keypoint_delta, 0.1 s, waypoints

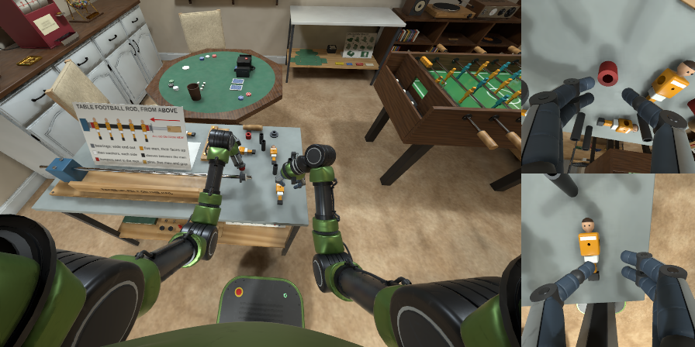R 121 671 412, 3 99 15, 100 -2 -2, 33, tips 0 -26 145, 12 24 146, -12 25 146. L -97 698 562, 26 96 5, -20 0 98, 35, tips 0 27 145, 12 -25 147, -12 -26 146. Base. Camera 1543, 0 82 57, 100 0 0

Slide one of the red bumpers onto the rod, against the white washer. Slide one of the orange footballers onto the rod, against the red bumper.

R473523494499501472490504469t500500500i500499500m500500500 L502499500497501505498501496t500500500i500500500m500500500 B500500500
